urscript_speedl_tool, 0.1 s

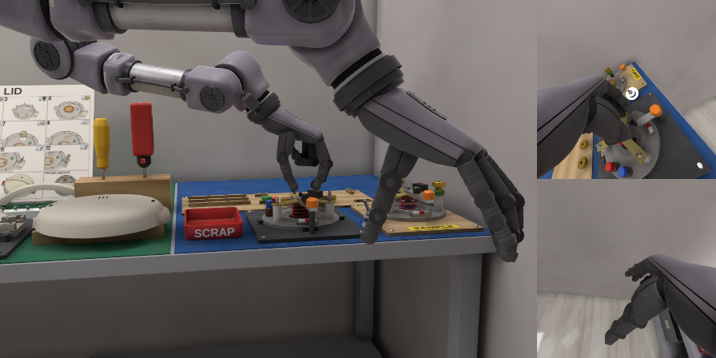R 151 140 492, 0 100 0, 95 0 -30, 96, tips 15 -12 123, 26 105 124, 5 106 125, -16 106 122, -40 102 103. L 62 174 966, 6 100 -6, -98 5 -16, 24, tips 15 -27 124, 22 -66 126, 5 -66 125, -11 -40 67, -27 -37 60. Base. Camera 253, 0 17 99, 100 1 0

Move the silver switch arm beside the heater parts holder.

speedl(in_tool([0.000, 0.000, 0.000, 0.00, 0.00, 0.00]), a=5) # right
rq_move(0) # right
set_thumb([0.000, 0.000, 0.000]) # right
set_index([0.000, 0.000, 0.000]) # right
set_middle([0.000, 0.000, 0.000]) # right
set_ring([0.000, 0.000, 0.000]) # right
set_little([0.000, 0.000, 0.000]) # right
speedl(in_tool([-0.004, 0.002, 0.040, 0.00, 0.00, 0.00]), a=5) # left
rq_move(192) # left
set_thumb([0.000, 0.000, 0.000]) # left
set_index([0.000, 0.000, 0.000]) # left
set_middle([0.000, 0.000, 0.000]) # left
set_ring([0.000, 0.000, 0.000]) # left
set_little([0.000, 0.000, 0.000]) # left
set_base([0.000, 0.000, 0.00])
